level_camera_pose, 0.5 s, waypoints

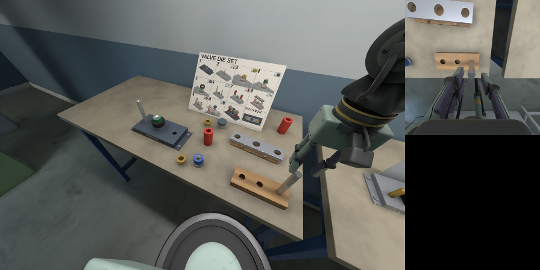R 250 285 173, 0 100 0, 89 0 -45, 36. Base. Head 10 46. Camera 470, 0 72 70, 100 0 0
R562571293500600500589500455036 B500500500 E500500

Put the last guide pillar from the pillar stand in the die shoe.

R561584293500600500589500455024
